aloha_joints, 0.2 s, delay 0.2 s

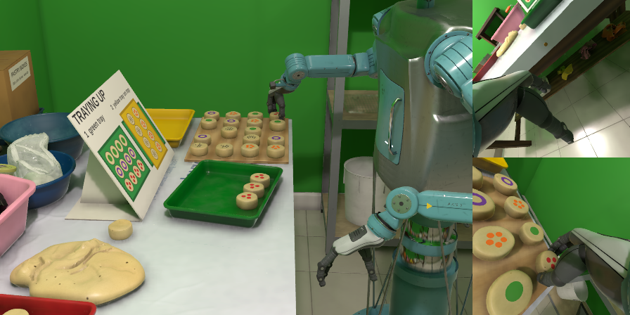R joints -17 54 18 114 20 -85 80, 354 -563 810, 0 0 -100, 34 -94 0, 47, tips 15 16 124, 22 78 125, 4 78 125. L joints -31 28 -14 129 -9 -52 36, 275 240 695, 0 0 -100, -100 0 0, 96, tips 15 12 123, 21 -106 124, 4 -106 125. Torso joints 276. Base. Camera 560 1309 1449, -3 -92 -39, -100 4 -1
[-0.534, 0.490, -0.239, 2.259, -0.155, -0.906, 0.624, 1.00, 0.015, 0.012, 0.123, 0.021, -0.106, 0.124, 0.004, -0.106, 0.125, -0.305, 0.950, 0.320, 1.982, 0.350, -1.486, 1.404, 0.49, 0.015, 0.016, 0.124, 0.022, 0.078, 0.125, 0.004, 0.078, 0.125, 0.276, 0.000, 0.000, 0.000]

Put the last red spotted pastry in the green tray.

[-0.534, 0.490, -0.239, 2.256, -0.155, -0.905, 0.624, 1.00, 0.015, 0.012, 0.123, 0.021, -0.106, 0.124, 0.004, -0.106, 0.125, -0.294, 1.011, 0.353, 2.141, 0.426, -1.615, 1.394, 0.30, 0.016, 0.024, 0.124, 0.021, 0.071, 0.124, 0.004, 0.074, 0.124, 0.277, 0.000, 0.000, 0.000]
